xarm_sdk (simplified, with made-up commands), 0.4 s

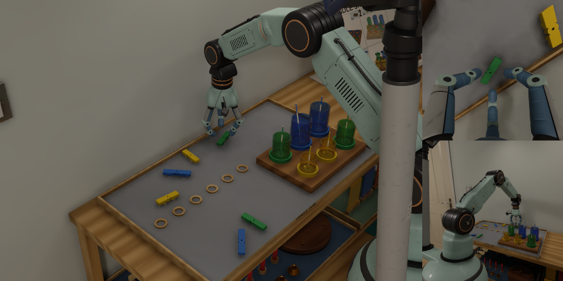R 584 -76 53, 0 -1 -100, 95 31 0, 46, tips 0 -31 147, 27 16 147, -27 16 147. Base. Camera -315 882 948, 57 -58 -58, -72 -70 -1
arm.set_servo_cartesian([583.8, -76.2, 53.5, -179.9, 0.3, 108.2])
arm.set_gripper_position(277)
arm.move_thumb(0.0, -31.2, 146.6)
arm.move_index(26.8, 15.8, 146.7)
arm.move_middle(-27.0, 15.6, 146.5)
base.move(0.0, 0.0, 0.0)

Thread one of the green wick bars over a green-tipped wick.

arm.set_servo_cartesian([583.5, -76.0, 51.5, -180.0, 0.3, 108.2])
arm.move_thumb(0.0, -31.3, 146.6)
arm.move_index(26.7, 16.0, 146.7)
arm.move_middle(-27.0, 15.7, 146.5)
base.move(-0.2, 0.2, 0.0)
